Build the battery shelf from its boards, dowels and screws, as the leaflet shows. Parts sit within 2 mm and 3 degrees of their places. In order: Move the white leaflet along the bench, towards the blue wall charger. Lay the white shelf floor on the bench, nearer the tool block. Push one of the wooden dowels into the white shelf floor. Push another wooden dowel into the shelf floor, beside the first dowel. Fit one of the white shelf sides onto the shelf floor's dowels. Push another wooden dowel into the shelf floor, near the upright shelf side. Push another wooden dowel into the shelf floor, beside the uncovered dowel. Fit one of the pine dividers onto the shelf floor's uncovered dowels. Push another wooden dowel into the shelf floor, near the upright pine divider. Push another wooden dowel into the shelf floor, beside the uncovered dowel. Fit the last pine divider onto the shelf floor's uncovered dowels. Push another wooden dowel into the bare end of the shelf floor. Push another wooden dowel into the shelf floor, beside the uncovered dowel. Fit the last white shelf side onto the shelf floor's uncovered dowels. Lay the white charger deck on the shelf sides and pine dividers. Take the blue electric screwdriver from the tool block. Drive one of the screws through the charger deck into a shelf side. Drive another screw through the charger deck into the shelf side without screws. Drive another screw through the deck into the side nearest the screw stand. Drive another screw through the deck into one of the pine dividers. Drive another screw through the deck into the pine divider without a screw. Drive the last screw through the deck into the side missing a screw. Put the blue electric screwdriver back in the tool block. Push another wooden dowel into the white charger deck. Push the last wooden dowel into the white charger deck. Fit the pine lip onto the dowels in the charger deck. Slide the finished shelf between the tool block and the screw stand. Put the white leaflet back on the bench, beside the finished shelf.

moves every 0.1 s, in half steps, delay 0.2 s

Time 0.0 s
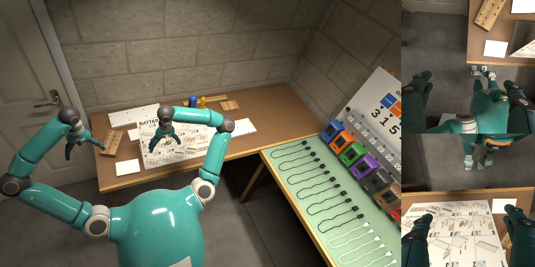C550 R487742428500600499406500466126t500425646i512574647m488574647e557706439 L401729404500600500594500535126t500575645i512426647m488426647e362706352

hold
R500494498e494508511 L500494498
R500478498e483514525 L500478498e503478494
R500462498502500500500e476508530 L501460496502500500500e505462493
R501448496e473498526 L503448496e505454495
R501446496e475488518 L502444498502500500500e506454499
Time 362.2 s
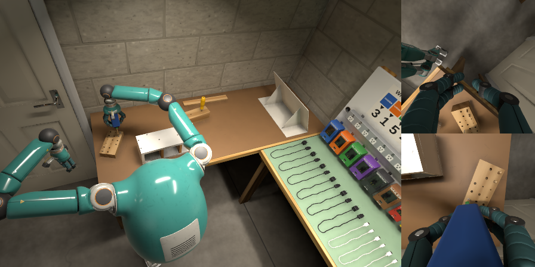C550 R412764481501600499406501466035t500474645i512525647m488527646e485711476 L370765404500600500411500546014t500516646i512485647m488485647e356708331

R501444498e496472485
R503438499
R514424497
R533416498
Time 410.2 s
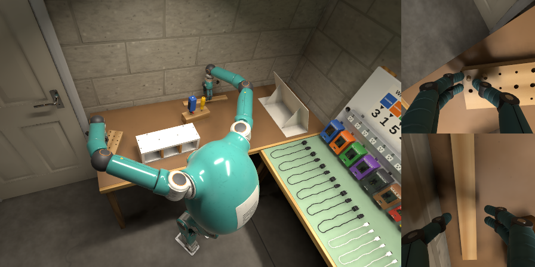C550 R550791587500600500532500405060t500461645i512537647m488538647e600723533 L395795452494600495526506596014t500516645i512485647m488485647e425718388

Lt500495500i500505500m500505500
Lt500494500i500506500
Lt500494500i500506500m500506500
Lt500494500i500506500m500506500
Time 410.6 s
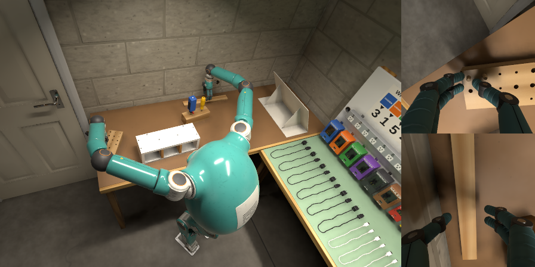C550 R550791587500600500532500405060t500461645i512537647m488538647e600723533 L395795452494600495526506596011t500515646i512487647m488486647e425718388

Lt500494500i500506500m500506500
Lt500499499i500502499m500506499
Lt500498498i500504498m500501499
hold
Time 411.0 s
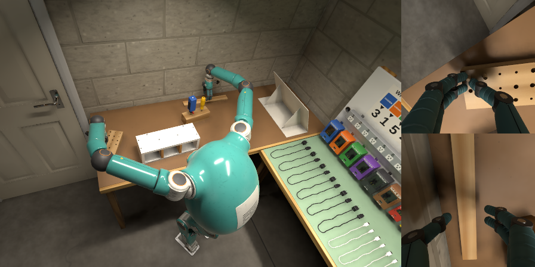C550 R550791587500600500532500405060t500461645i512537647m488538647e600723533 L395795452494600495526506596000t500509646i512491648m488494647e425718388

hold
Li500503499
L500498500
L500492500
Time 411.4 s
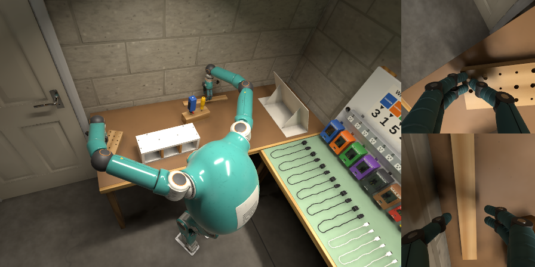C550 R550791587500600500532500405060t500461645i512537647m488538647e600723533 L395795452494600495526506596000t500510645i512491647m488493646e425718388

L500484500
L500482500
L500480500
L500472500
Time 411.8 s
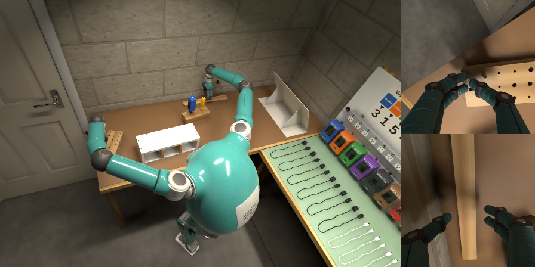C550 R550791587500600500532500405060t500461645i512537647m488538647e600723533 L395792452494600495526506596000t500510645i512491647m488493646e426717387

L500468500
L500478500
hold
hold
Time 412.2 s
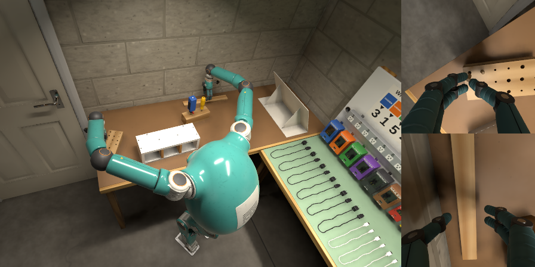C550 R550791587500600500532500405060t500461645i512537647m488538647e600723533 L395787452494600495526506596000t500510645i512491647m488493646e426715387

hold
L515486506
L532468510
L557456518e510466502
L575452524e514460504
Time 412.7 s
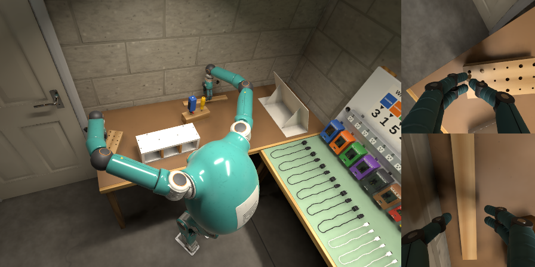C550 R550791587500600500532500405060t500461645i512537647m488538647e600723533 L397785453494600495526506596000t500510645i512491647m488493646e426713387

L584450526
L586450527
L587452526
L586452527
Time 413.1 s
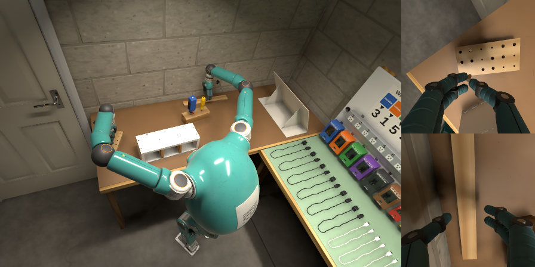C550 R550791587500600500532500405060t500461645i512537647m488538647e600723533 L413774458494600496526506596000t500510645i512491647m488493646e430705388

L588460528
L591472528e523472530
L594486528
L595498530
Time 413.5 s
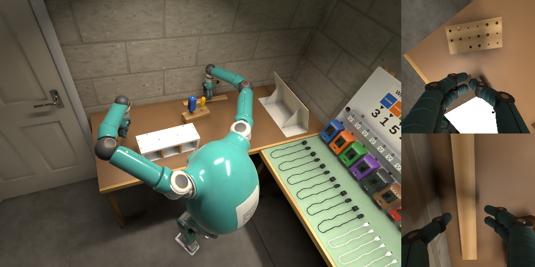C550 R550791587500600500532500405060t500461645i512537647m488538647e600723533 L432765464494600495526506596000t500510645i512491647m488493646e434699393

L593504529500500497500
L582510526
L564510520
L540508513
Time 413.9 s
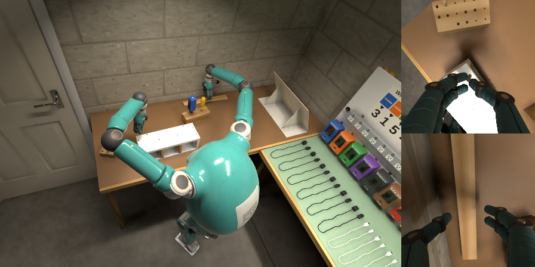C550 R550791587500600500532500405060t500461645i512537647m488538647e600723533 L452764470494600495526506596000t500510645i512491647m488493646e438697402

L518506506
hold
hold
hold
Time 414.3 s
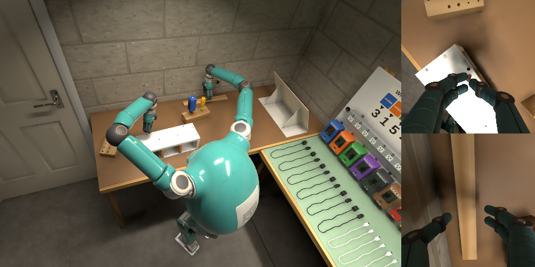C550 R550791587500600500532500405060t500461645i512537647m488538647e600723533 L460766473495600495526506596000t500510645i512491647m488493646e440697405

L500500500
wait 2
L494506500498500507500
L490510501496500511500
L491510502496500511500
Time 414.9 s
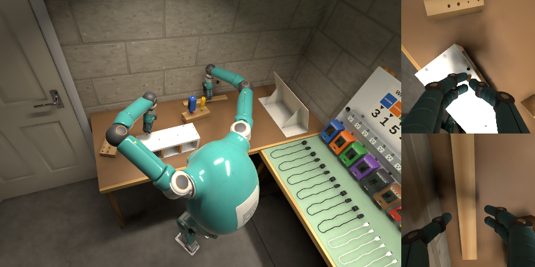C550 R550791587500600500532500405060t500461645i512537647m488538647e600723533 L459766473494600495526506596000t500510645i512491647m488493646e440697406

L491510502498500510500
L497512500498500507500e507494505
L502512499
L502510499
